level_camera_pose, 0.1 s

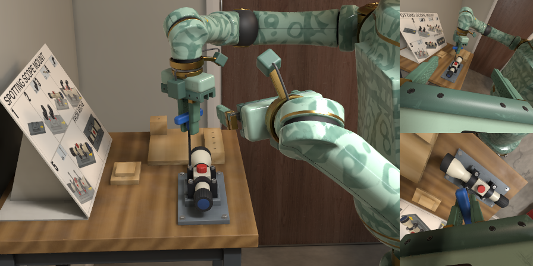R -29 511 1313, 2 100 3, 75 0 -66, 15. L 87 339 959, -22 18 96, 96 -10 24, 110. Base. Camera 666, -1 37 93, 100 1 0
R493628578502600503575500434015 L522585490478518596596490524110 B500500500

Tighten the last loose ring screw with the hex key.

R493626578501600503586500450000
